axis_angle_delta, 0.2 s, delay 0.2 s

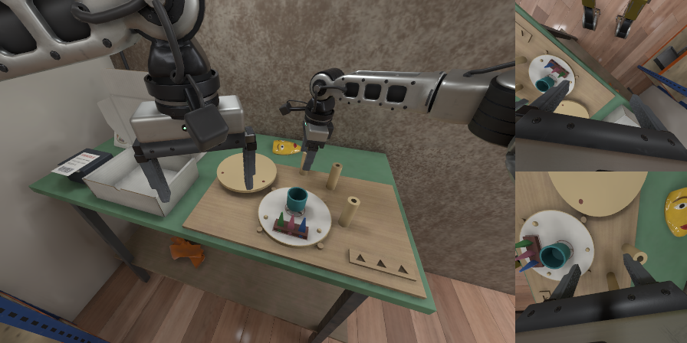R 557 -257 143, 7 5 -100, 95 -31 5, 78. L 341 10 282, 0 0 -100, 0 100 0, 110. Base. Camera 123 -18 482, 75 -16 -64, -21 -98 0

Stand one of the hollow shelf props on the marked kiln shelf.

right position: 6.6 -3.8 0.7; rotation: 0.16 -0.03 -0.99 34.7
base: 0.0 0.0 0.0
